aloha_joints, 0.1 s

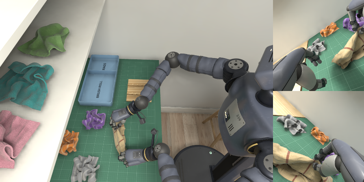R joints 72 35 -96 90 21 -39 74, 656 -82 849, 29 14 -95, 90 29 32, 0, tips 15 36 124, 24 48 125, 6 48 125, -10 42 57, -22 42 52. L joints 70 36 -97 110 14 -73 97, 569 94 852, 27 -6 -96, -96 -9 -26, 43, tips 15 -18 125, 24 -76 125, 6 -76 125, -10 -40 66, -22 -39 60. Torso joints 678. Base. Camera 513 447 1840, 3 -63 -78, -100 -4 0
[1.216, 0.629, -1.687, 1.922, 0.244, -1.277, 1.701, 0.45, 0.015, -0.018, 0.125, 0.024, -0.076, 0.125, 0.006, -0.076, 0.125, -0.010, -0.040, 0.066, -0.022, -0.039, 0.060, 1.264, 0.606, -1.682, 1.575, 0.362, -0.677, 1.291, 0.00, 0.015, 0.036, 0.124, 0.024, 0.048, 0.125, 0.006, 0.048, 0.125, -0.010, 0.042, 0.057, -0.022, 0.042, 0.052, 0.678, 0.000, 0.000, 0.000]

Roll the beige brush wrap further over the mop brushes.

[1.216, 0.629, -1.687, 1.922, 0.244, -1.277, 1.701, 0.45, 0.015, -0.018, 0.125, 0.024, -0.076, 0.125, 0.006, -0.076, 0.125, -0.010, -0.040, 0.066, -0.021, -0.039, 0.060, 1.271, 0.597, -1.684, 1.564, 0.372, -0.680, 1.280, 0.00, 0.016, 0.042, 0.123, 0.022, 0.043, 0.124, 0.006, 0.047, 0.124, -0.010, 0.042, 0.057, -0.022, 0.042, 0.052, 0.678, 0.000, 0.000, 0.000]
